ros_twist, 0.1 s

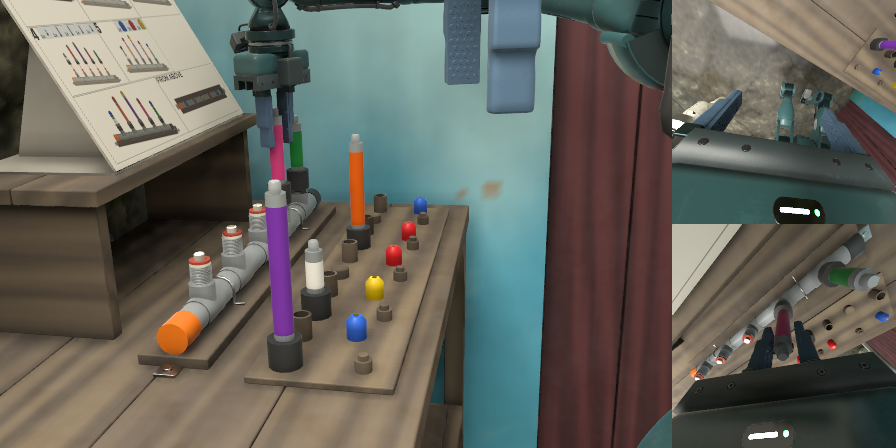R 524 -453 170, 0 0 -100, -64 -77 0, 29. L 368 224 321, 0 0 -100, 0 -100 0, 110. Base. Camera 453 629 365, -1 -96 -29, -100 2 -4

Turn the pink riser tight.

right_twist: {linear: {x: 0.003, y: -0.001, z: -0.002}, angular: {x: 0.00, y: -0.01, z: 1.57}}
right_gripper: {position: 0.029}
left_twist: {linear: {x: 0.000, y: 0.000, z: 0.000}, angular: {x: 0.00, y: 0.00, z: 0.00}}
left_gripper: {position: 0.110}
cmd_vel: {linear: {x: 0.000, y: 0.000}, angular: {z: 0.00}}
